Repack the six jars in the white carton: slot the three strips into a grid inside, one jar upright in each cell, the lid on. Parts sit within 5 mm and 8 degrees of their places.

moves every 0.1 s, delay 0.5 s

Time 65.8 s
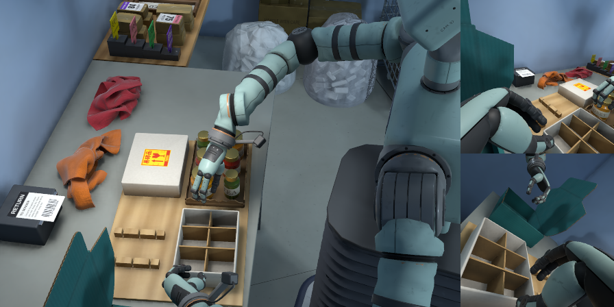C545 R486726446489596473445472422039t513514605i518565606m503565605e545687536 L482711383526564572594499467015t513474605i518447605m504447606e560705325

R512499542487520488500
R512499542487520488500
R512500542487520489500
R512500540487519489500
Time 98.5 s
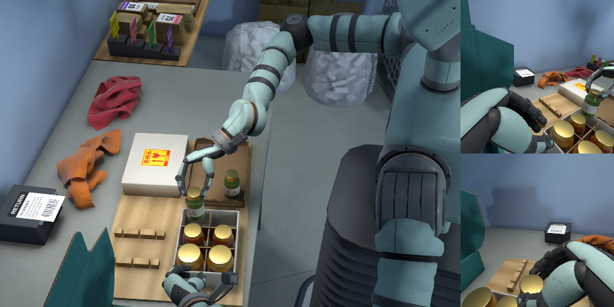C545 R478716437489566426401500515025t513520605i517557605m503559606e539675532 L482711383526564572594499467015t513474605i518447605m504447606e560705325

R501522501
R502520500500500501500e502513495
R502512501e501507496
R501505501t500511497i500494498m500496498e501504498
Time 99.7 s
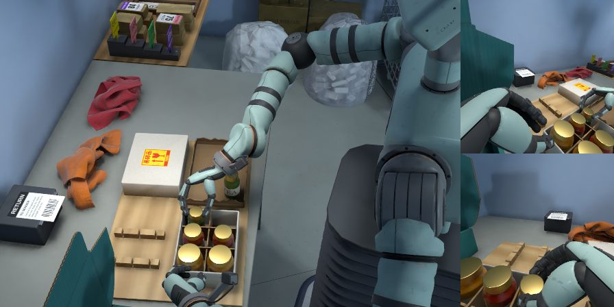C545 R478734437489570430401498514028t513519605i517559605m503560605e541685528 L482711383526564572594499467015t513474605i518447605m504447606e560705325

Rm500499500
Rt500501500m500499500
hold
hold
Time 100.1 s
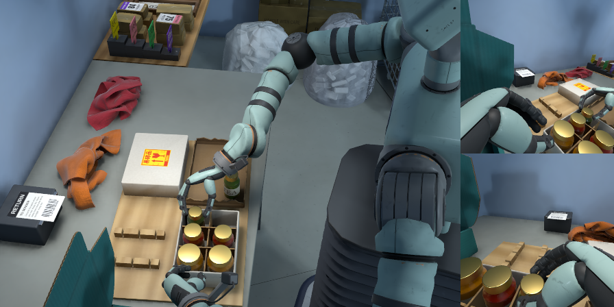C545 R478734437489570430401498514034t513516605i518562605m503563606e541685528 L482711383526564572594499467015t513474605i518447605m504447606e560705325

R504488504
R508479509500501500500
R516481522500502500500
R525487534499503499500t500498500i500502500m500502500e519495536
R533493544498504499500e528497543
R536498549498504499500e536499544
R532499543499503499500e535499537
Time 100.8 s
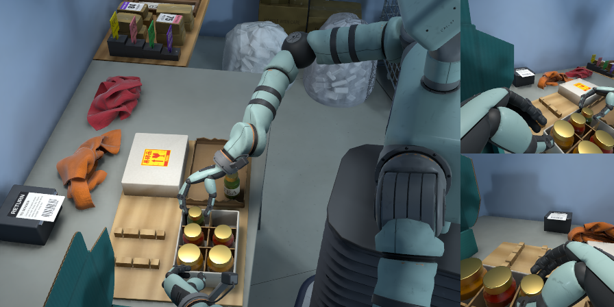C545 R479732438489570430401498514035t513516605i518563605m503563605e541684529 L482711383526564572594499467015t513474605i518447605m504447606e560705325

R525499532500502500500e528498526
R515499518500501500500e517498515
R506499508e507498506
Re502499502
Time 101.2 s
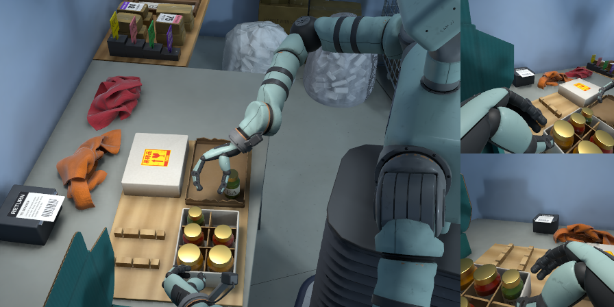C545 R488726452486570430402499519037t513515605i518564605m503564605e549682544 L482711383526564572594499466015t513474605i518447605m504447606e560705325

hold
hold
hold
R502503501499501500500
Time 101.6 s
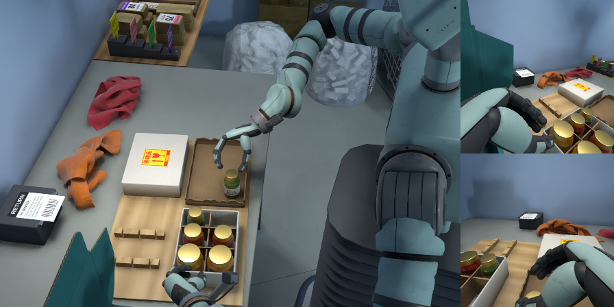C545 R498726466483569430403499523038t512514605i518565605m503565605e561681557 L482711383526564572594499467015t513474605i518447605m504447606e560705325

R503508500t500503500i500497500m500497500
R502514500t500506500i500495500m500495500
R501518501i500495500m500495500
R501511501t500505500i500495500m500494500
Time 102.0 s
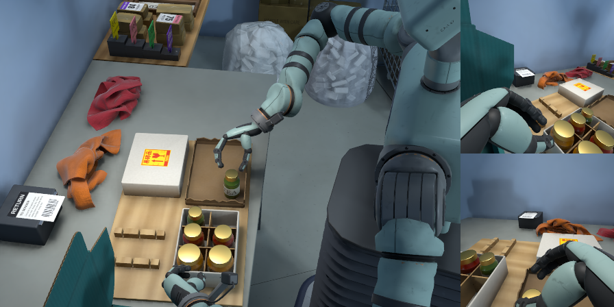C545 R498726467484569430403500523038t512514605i518565605m503565605e561681557 L482711383526564572594499467015t513474605i518447605m504447606e560705325

R501504500t500505500i500495500m500494500
Rt500499500i500497500m500499500
Rt500505499i500497499m500499499
Rt500511497i500495498m500497498
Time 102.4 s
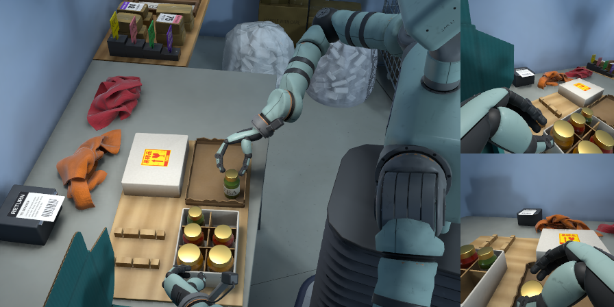C545 R498731467483569429403500523032t513517605i518561605m503562606e562685557 L482711383526564572594499467015t513474605i518447605m504447606e560705325

Rt501516496i500493498m500496498
R502499501t500514496
Ri499492499m500495499
R501498501t500513497i499492498
R501493500e496493501
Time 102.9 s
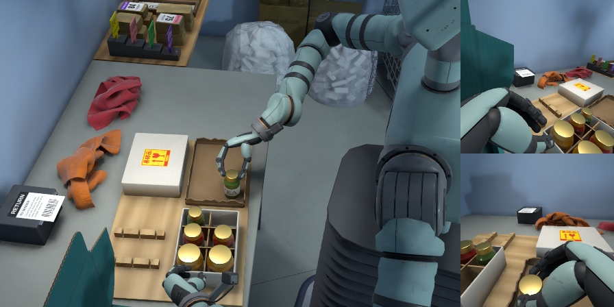C545 R498734467483569429403500523028t513519605i518558605m503559605e563688556 L482711383526564572594499467015t513474605i518447605m504447606e560705325

R501486498e494488501
R499471490500499500500e488482498
R497460479500498500500t501509498i500495499m501496499e479477492
R495464461500496500500t501511498i500494499e468483479
R492474448500495500500t501512497i500493498m500495498e463492466
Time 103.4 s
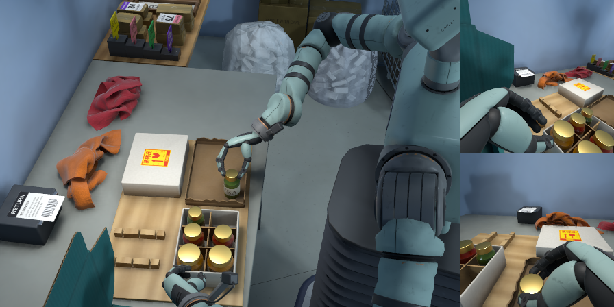C545 R499733467483569429403500524026t513520604i518558605m503559605e563688556 L482711383526564572594499467015t513474605i518447605m504447606e560705325

R492486448500496500500t501514497i500492498e467498462
R494494456500496501500e475502465
R497498473e485503478
R500498488499499500500
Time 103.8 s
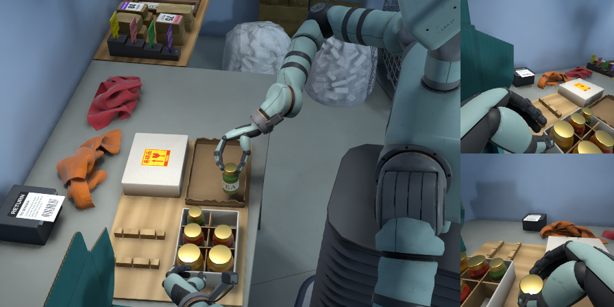C545 R497721460485569429402500521026t512520604i518558605m503559605e558680554 L482711383526564572594499467015t513474605i518447605m504447606e560705325

hold
hold
R501499501500500501500
hold
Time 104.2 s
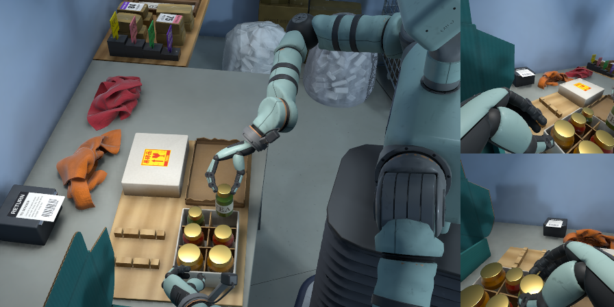C545 R495716438489569428401500515026t513520604i518558605m503559605e544678539 L482712382526564572594499467015t513474605i518447605m504447606e560705325

hold
R501501500502500499500
R501506500503500499500
R501513500502500499500
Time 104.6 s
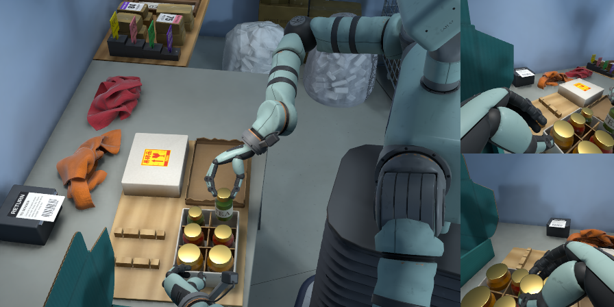C545 R495716437490569428401500514026t513520604i518558605m503559605e542679536 L482711383526564572594499467015t513474605i518447605m504447606e560705325

R501519500
R501521501
R502522501e505514497
R502521501e504512496
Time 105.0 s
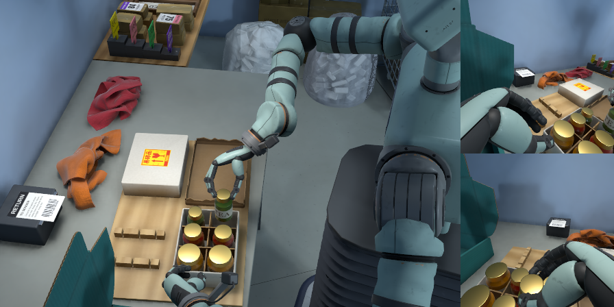C545 R494717436490570429401500514026t513520604i518558605m503559605e542679536 L482711383526564572594499467015t513474605i518447605m504447606e560705325

R502518501t501510498i499494499m501496499
R501511501t500503500i500498500m500499500
R501503500t500499500i500501500m500501500
Rt500499500i500501500m500501500
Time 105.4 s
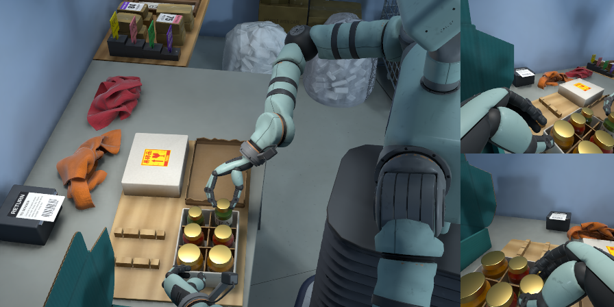C545 R494726436491571430401501514026t513520604i518558605m503559605e543684534 L482711383526564572594499467015t513474605i518447605m504447606e560705325

R502499501t500499500i500502500m500502500
Rt500498500i500502500m500503500
R501499500i500502500
Rm500501500
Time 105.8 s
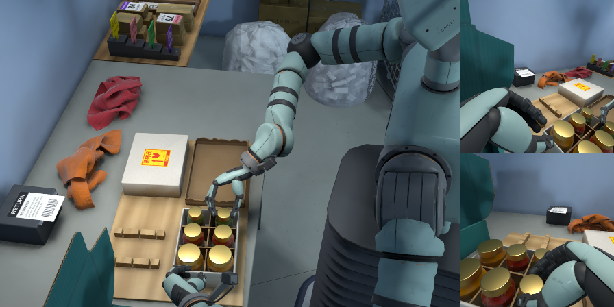C545 R494733436491571430401501514027t512519605i518558605m503559605e545689533 L482711383526564572594499467015t513474605i518447605m504447606e560705325

hold
R501496501i500501500
R501488501
R502481501
R502479500
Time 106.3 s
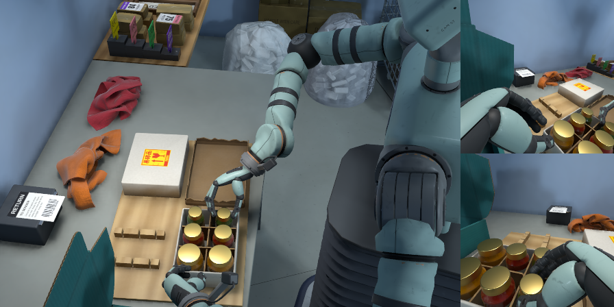C545 R494734436491571430401501514032t512517605i518561605m503562605e545689533 L482711383526564572594499467015t513474605i518447605m504447606e560705325

R501481500e494486501
R501489501
hold
hold
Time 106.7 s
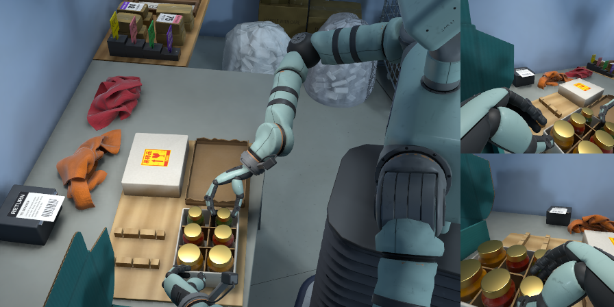C545 R494732436490571430401501514033t512516605i518562605m503563605e545688533 L482711383526564572594499467015t513474605i518447605m504447606e560705325

hold
B500500496
B502499484
B504499468
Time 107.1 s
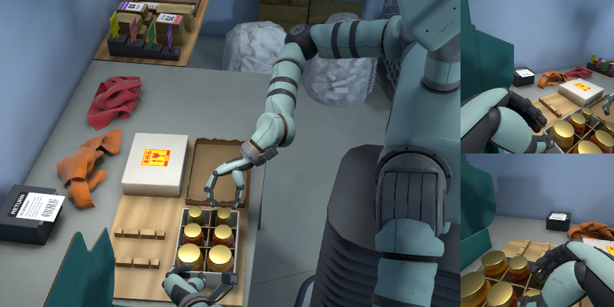C545 R494725436490571430401501515033t512516605i518562605m503563605e543683534 L482711383526564572594499467015t513474605i518447605m504447606e560705325

B505498454
B506497443
B507497436
B507497434
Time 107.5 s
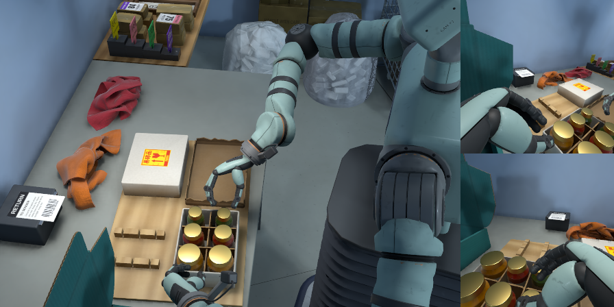C545 R494725437490571430401501516033t512516605i518562605m503563605e543683534 L481711384527564572594499466015t513474605i518447605m504447606e560705326

B507497437
B506498445
B505498458
B503499473
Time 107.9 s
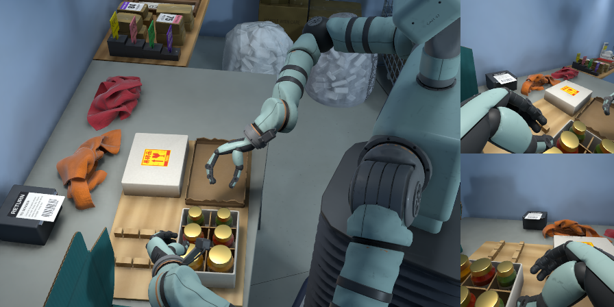C545 R493725456479571433405501530033t512516605i518562605m503563605e555683543 L472711405537564567588499452015t513474605i518447605m504447606e543705334

B501500489
hold
hold
hold
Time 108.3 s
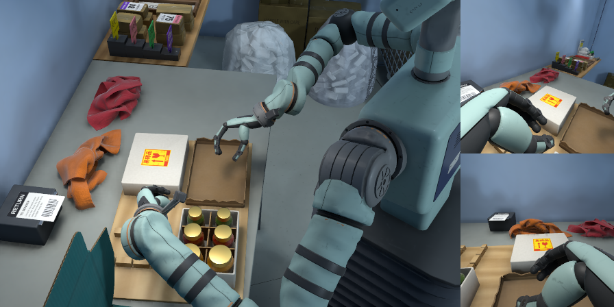C545 R496725477467571437412501547033t512516605i518562605m503563605e573683552 L466711431549564559577499436015t513474605i518447605m504447606e522705349

R501499501
hold
hold
hold
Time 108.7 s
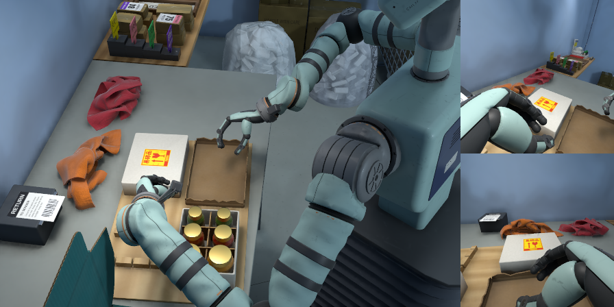C545 R497725481465571439413501550033t512516605i518562605m503563605e578683554 L465711435551564557575499434015t513474605i518447605m504447606e517705353

R493497504t500498500i500502500m500502500 L499500504t500502500i500499500m499498500
R480496510500500499500t500492500i500508500m500508500 L496504512499500501500t500508500i500493500m499492500
R459498524498501499500t500487500i500513500m500513500e483482493 L487511528497500503500t500513500i500487500m500487500
R441503539497503500500t500483500i500517500m500517500e478481487 L476519543496499505500t500517500i500483500m500483500
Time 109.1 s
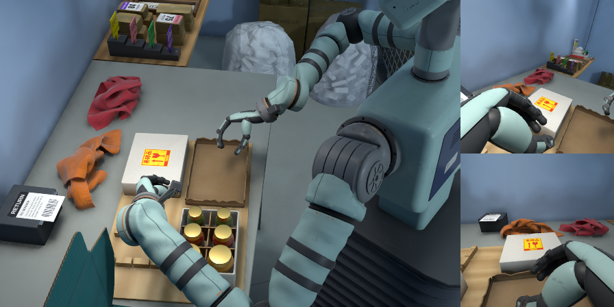C545 R497725481465571439413501550033t512516605i518562605m503563605e578683554 L465711436551564557575499434015t513474605i518447605m504447606e517705353

R442511545496506503500t500481499i500518499m500518500 L463528553493498507500t500519500i499482500m500482500
R453517544496509506500t501484498m500515500 L454533556491497509500t500519500i499482500m500482500e465510560
R469518535497509507500i500509498 L457531547491497509500t500519498i500483499m500482499e473508558
R483513524498507506500i500504499 L465524534493497508500t500514498i500487499m500486499
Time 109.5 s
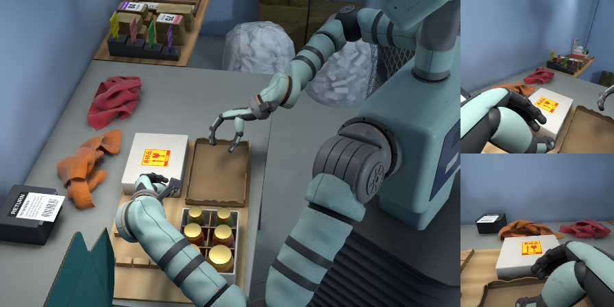C545 R490725484466571438413502550041t512513605i518566605m503567605e576681553 L463713439550566556575499434022t513478605i518443605m503443606e515706355

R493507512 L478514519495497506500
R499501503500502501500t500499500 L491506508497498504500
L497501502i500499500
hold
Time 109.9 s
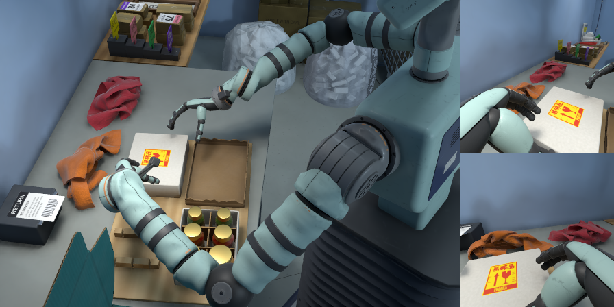C545 R465731501457565437418502558081t513492604i518586605m503587606e568680546 L444727461543576550576499435066t512499605i517421606m503422606e500710375

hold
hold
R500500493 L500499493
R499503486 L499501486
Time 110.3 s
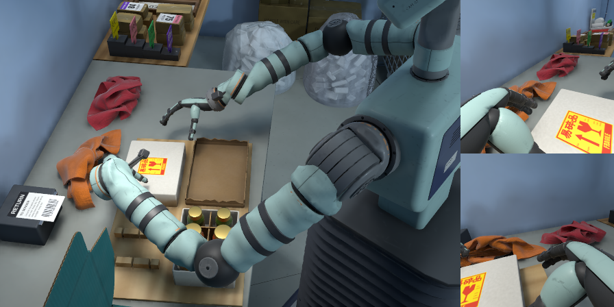C545 R461734506452563439421500562081t513489603i518589604m503589606e568685542 L435734468536581545578500437081t512510603i518411604m503411605e494710388

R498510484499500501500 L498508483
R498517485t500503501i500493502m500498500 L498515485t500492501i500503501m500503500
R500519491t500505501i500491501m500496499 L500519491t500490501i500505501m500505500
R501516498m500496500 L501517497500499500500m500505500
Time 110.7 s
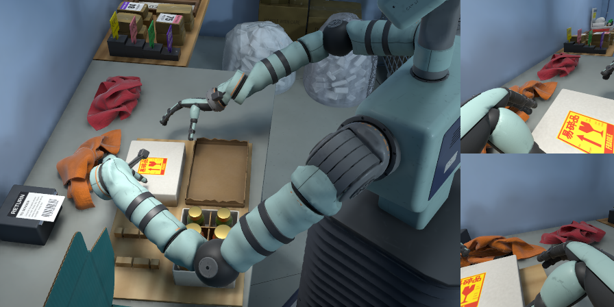C545 R461734506452563439421500562081t513489603i518589604m503589606e568685542 L435734468536582545578500438081t512510603i518411604m503411605e494710388

R502510501t500504501i500495500m500495500 L501510501t500493500i500506500m500505500
R502503501t499506500i500495500m500494500 L502503501t500493500i500505500m500505500
Ri500494500 L502499500t500496500i500505500m500505500
Ri500499500m500495500 Lt500499500i500501500m500505500
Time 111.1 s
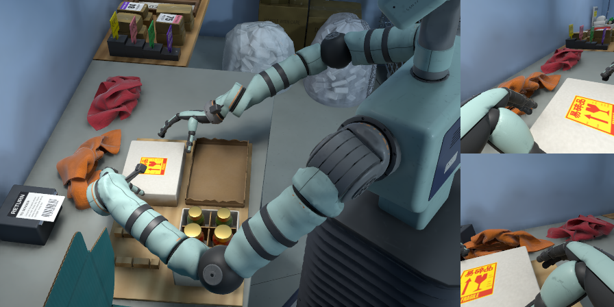C545 R460740499452562438421500562081t513490604i518586605m503588605e566691536 L434739461536581546578500438081t512507604i518412605m503412605e496711385

Rt500498500m500495500 Lm500505500
Ri500501500m500495500 Lm500505500
Rm500495500 Lm500505500
Rm500495500 Lm500505500
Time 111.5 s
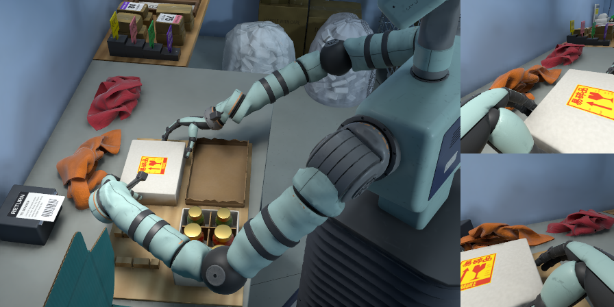C545 R460744499451562438421500562071t513496605i518578605m503582605e567694533 L434744461536581546579500438067t512498604i518419605m503418605e497713386

Rm500495500 Lm500505500
Rm500495500 Lm500505500
Rm500495500 Lm500505500
Rm500495500 Lt501494501i500503501m500501500
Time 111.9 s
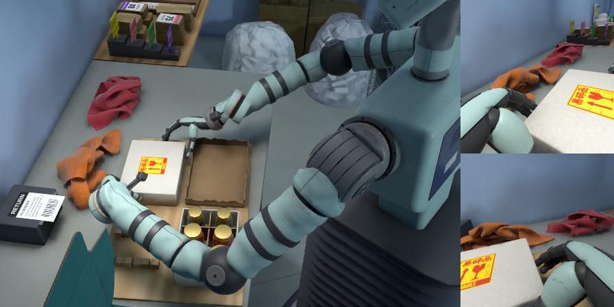C545 R460744499451562438421500562070t512495604i518579605m503576605e567694533 L434744461536581546579500438065t512499604i518419605m503424605e498713386

Rm500495500 Lt501489501i500506501
R502495499t500501500i500498500m501500500 L501495500t501485501i500508501m500501500
R502490499500499500500t500506501i500495501m500499500 L501490500t501487500m500503499
R503479497t501508502i500494501 L503479498t502489500
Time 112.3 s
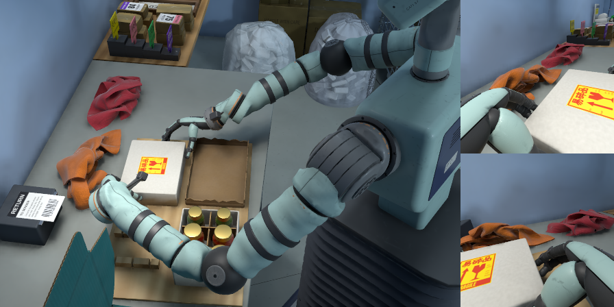C545 R460744499451562438421500562067t512495604i518579605m503570605e567694533 L434744461536581546579500438063t512499604i518419605m503429605e498713386

R505464493e499481516 L506464494i500507500m500504499
R511456483t501507501i500495500m501497499e501480517 L512456485t504491500i500508500m500504500
R518456473e503485514 L518456476
R522464466t501505500i500495500e503494507 L523465468t504490499
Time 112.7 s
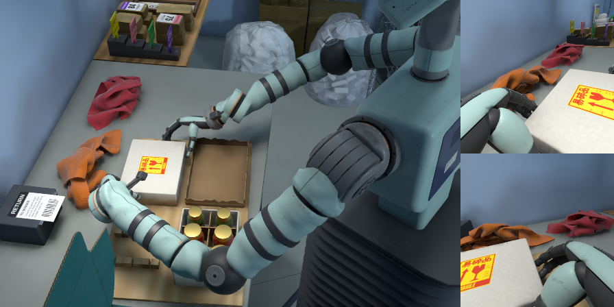C545 R460743499451562438421500562065t512495604i518578605m503568605e567694534 L434743461536581546579500438057t511495605i518422606m503429605e497713386

R525479462m500498500e502505500 L526479464e517494466
R525490460e502512494 L526490463
R525496461e501515490 L526496464
R525497461e500516488 L526498464500501499500
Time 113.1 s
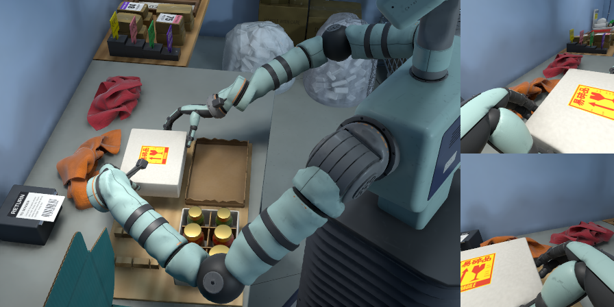C545 R463728495452562438421500561061t512498605i518576605m503567605e567688540 L437728456535582546579500439054t511493605i518423606m503431605e496708379

R526498460e498517485 L526499463
R526499460499500500500e498517482 L527499463
R525498460e498517480 L527499463
R525498460e497516478 L526499463
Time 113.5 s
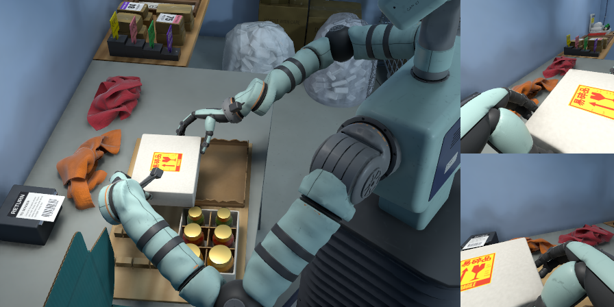C545 R474721479452562438421499562061t512498605i517576605m503567605e569689541 L448720440535582546579501439053t511493604i518424606m503432605e504704363

R525499461e497516476 L526499464500501500500
R522499465e498514477 L523499468
R519498471e499512479 L519499474
R513498480e499508485 L514499483t505490500
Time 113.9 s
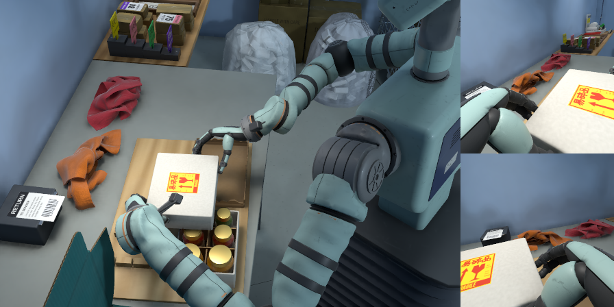C545 R485720463451562438422500562061t512498605i517576605m503567605e569696536 L459720424535582546579501438053t511493604i517424606m503432605e518703351

R507499489e498503491 L508499492
R503500495 L504499498
Rt502505501 L502499500
hold
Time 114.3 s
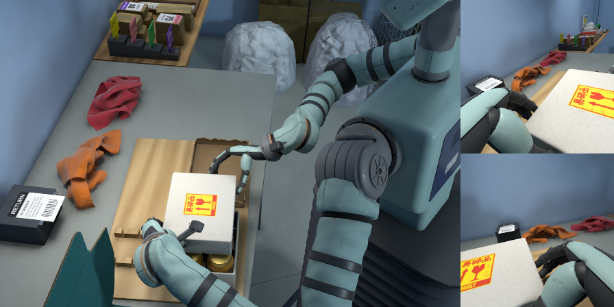C545 R496720447451562438422500562061t511498605i517576605m503567605e569703526 L469720409535582545578501438053t511493604i517424606m503432605e534702343

hold
R500500493500500500500e495497494 L502502496
R500503489e492494492 L501505492500500499500
R500508491e492493495 L501510494
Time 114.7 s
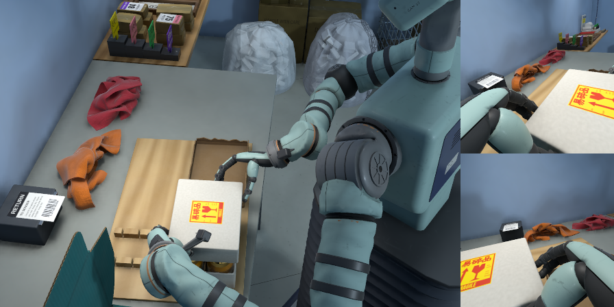C545 R498721444451562438421500562061t512498605i517576605m503567605e569706523 L472720406536582545578501437053t511493604i517424606m503432605e539701341

R500514495e496496498 L502514498
R501516498e500501497 L502516500
R501516499 L502517501
R501517499e505509495 L502517502
R501516498e505510494 L502517501
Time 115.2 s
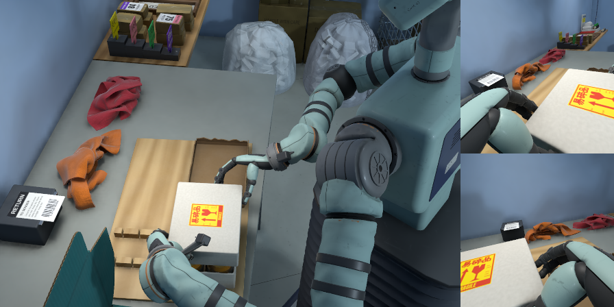C545 R498721442451562438422500562061t512498605i517576605m503567605e568705521 L472721403536582545578500437053t512493604i517424606m503432605e539701341

R501513498 L502514501
R500509498 L502510501
R500505499500500500500
L502501501
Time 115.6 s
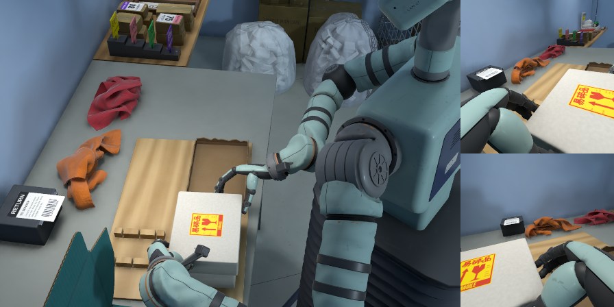C545 R498729441451562438422500562061t512498605i517576605m503567605e568705521 L472728403537581545578500437053t512493604i517424606m503432605e541704343

hold
hold
R501500499t500504500i500497500m500499500 Lt503492500i500505500m500501500
R502500500t500501500i500499500 L501500500t501497500i500502500
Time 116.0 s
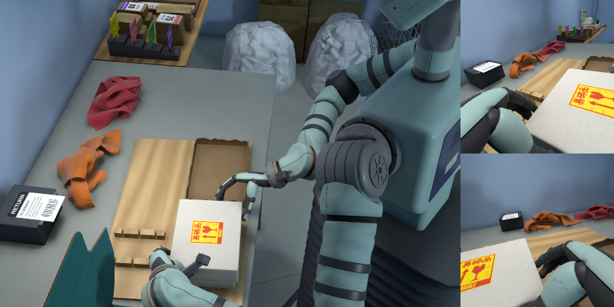C545 R498735441451562439422500562061t512498605i517576605m503567605e570708520 L472735403537581545578500437053t512493604i517424606m503432605e542708346

R503500501t500499500i500501500m500501500 L499500498t500501500i500499500m500499500
R503499503t500498500i500502500m500502500e505505501 L498499497i500498500m500498500
R503496504t500497500i500503500m500503500e507507500 L499496497t499503500i500497500m500497500
R503491503t500494499i500507500m500509500e506506499 L500491498t500506500i500494500m500491500
R504480502t500494499i500508500m500517500e508509496 L502481498t500511500i500490499m500486500
